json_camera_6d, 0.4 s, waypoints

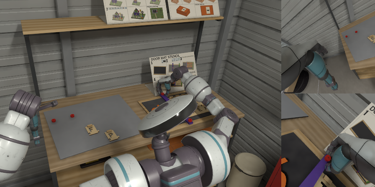R 170 -3 1877, -6 84 53, -69 -42 58, 35, tips 13 29 151, 30 84 154, 5 84 154. L -469 168 1042, -6 85 52, 65 43 -62, 119, tips 21 14 152, 30 -130 154, 6 -130 154. Base. Camera 1021, 6 -85 -53
{"right": {"position": [0.170, -0.003, 1.877], "rotation": [-0.717, 0.336, -0.611, -0.695, -0.421, 0.583], "gripper": 0.035, "thumb": [0.013, 0.029, 0.151], "index": [0.030, 0.084, 0.154], "middle": [0.005, 0.084, 0.154]}, "left": {"position": [-0.469, 0.168, 1.042], "rotation": [0.753, -0.302, 0.584, 0.654, 0.431, -0.621], "gripper": 0.119, "thumb": [0.021, 0.014, 0.152], "index": [0.030, -0.130, 0.154], "middle": [0.006, -0.130, 0.154]}, "base": [0.000, 0.000, 0.000]}

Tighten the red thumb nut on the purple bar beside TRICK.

{"right": {"position": [0.167, -0.019, 1.863], "rotation": [-0.720, 0.329, -0.611, -0.691, -0.423, 0.586], "gripper": 0.032, "thumb": [0.037, 0.032, 0.153], "index": [0.030, 0.085, 0.154], "middle": [0.005, 0.084, 0.154]}, "left": {"position": [-0.470, 0.169, 1.042], "rotation": [0.754, -0.303, 0.583, 0.654, 0.431, -0.621], "gripper": 0.119, "thumb": [0.021, 0.014, 0.152], "index": [0.030, -0.130, 0.154], "middle": [0.006, -0.130, 0.154]}, "base": [0.000, 0.000, 0.001]}
